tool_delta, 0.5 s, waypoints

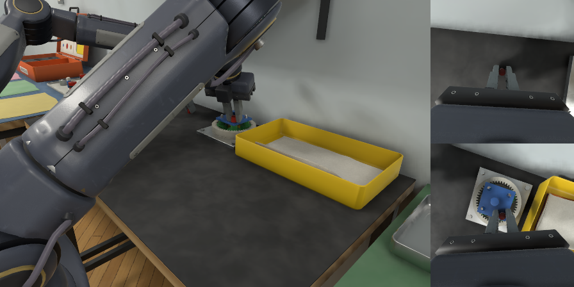R 47 260 744, 16 92 35, 91 0 -42, 15. L -85 305 957, 32 90 29, 67 0 -74, 14. Base. Camera 1144, 0 41 91, 100 1 0

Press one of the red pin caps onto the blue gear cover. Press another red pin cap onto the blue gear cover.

R500501502500499500485 L500500500500500500486 B500500500
